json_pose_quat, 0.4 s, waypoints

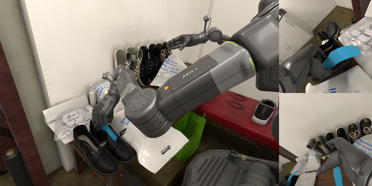R 569 -159 331, 27 85 -45, 95 -30 0, 96, tips 15 -12 123, 21 106 124, 4 106 125, -13 107 122, -28 104 102. L 535 371 88, -4 1 -100, 0 -100 -1, 29, tips 15 -14 123, 15 -73 125, 6 -43 73, -10 -40 66, -22 -40 59. Camera 55 689 558, 58 -65 -49, -73 -69 5
{"right": {"position": [0.569, -0.159, 0.331], "rotation": [0.312, -0.687, -0.502, -0.422], "gripper": 0.096, "thumb": [0.015, -0.012, 0.123], "index": [0.021, 0.106, 0.124], "middle": [0.004, 0.106, 0.125], "ring": [-0.013, 0.107, 0.122], "little": [-0.028, 0.104, 0.102]}, "left": {"position": [0.535, 0.371, 0.088], "rotation": [0.003, -1.000, 0.001, 0.022], "gripper": 0.029, "thumb": [0.015, -0.014, 0.123], "index": [0.015, -0.073, 0.125], "middle": [0.006, -0.043, 0.073], "ring": [-0.010, -0.040, 0.066], "little": [-0.022, -0.040, 0.059]}}

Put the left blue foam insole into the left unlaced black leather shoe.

{"left": {"position": [0.536, 0.371, 0.109], "rotation": [0.002, -1.000, 0.001, 0.020], "thumb": [0.015, -0.016, 0.124], "index": [0.015, -0.076, 0.125], "middle": [0.006, -0.043, 0.074], "ring": [-0.010, -0.040, 0.065], "little": [-0.021, -0.039, 0.059]}}
